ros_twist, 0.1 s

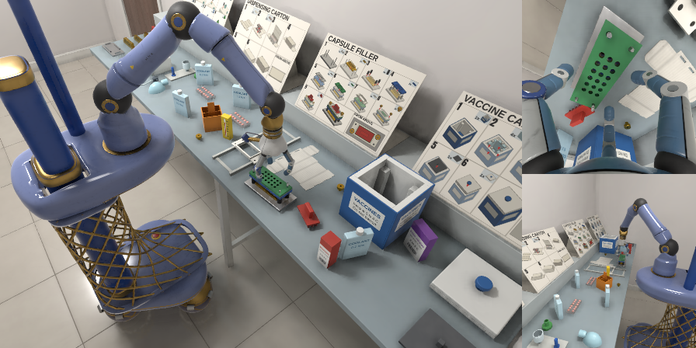R 402 -374 98, 3 -2 -100, 100 9 2, 83, tips 0 -62 147, 37 22 147, -37 22 147. Base. Camera -155 -1031 906, 44 57 -69, 79 -61 0

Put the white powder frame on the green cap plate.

twist: {linear: {x: 0.048, y: 0.159, z: 0.090}, angular: {x: -0.37, y: -0.42, z: -0.03}}
gripper: {position: 0.083}
thumb: {thumb_x: 0.000, thumb_y: 0.000, thumb_z: 0.000}
index: {index_x: 0.000, index_y: 0.000, index_z: 0.000}
middle: {middle_x: 0.000, middle_y: 0.000, middle_z: 0.000}
cmd_vel: {linear: {x: 0.000, y: 0.000}, angular: {z: 0.00}}
